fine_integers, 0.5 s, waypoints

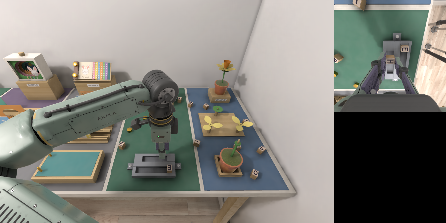R 546 67 68, 0 0 -100, -99 -13 0, 21. Base. Camera 240 11 513, 75 10 -66, 13 -99 0
54551,6690,6827,23554,-20753,-15,2149,0,0,0

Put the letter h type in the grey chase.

54551,6690,6027,23551,-20760,-4,1765,-59,4,0
